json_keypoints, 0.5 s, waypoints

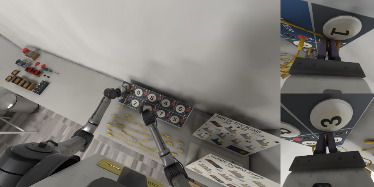R 406 66 108, 60 45 -66, -76 5 -65, 11. L 466 216 155, 55 -50 -66, 76 -3 65, 10. Base. Head 20 69. Camera 211 19 913, 34 12 -93, 34 -94 0
{"right": {"points": [333.9, 12.3, 187.4, 417.4, 65.4, 117.8, 394.1, 66.8, 97.8]}, "left": {"points": [400.0, 276.6, 234.3, 478.0, 216.0, 164.5, 454.9, 216.8, 144.6]}, "base": [0.0, 0.0, 0.000], "head": [0.350, 1.202]}

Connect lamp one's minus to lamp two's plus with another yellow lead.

{"right": {"points": [334.7, 12.3, 188.5, 413.7, 64.8, 114.4, 398.5, 65.6, 101.4]}, "left": {"points": [402.3, 274.4, 231.9, 476.3, 215.7, 157.2, 461.1, 216.3, 144.3]}, "base": [0.1, 0.1, 0.000], "head": [0.353, 1.202]}
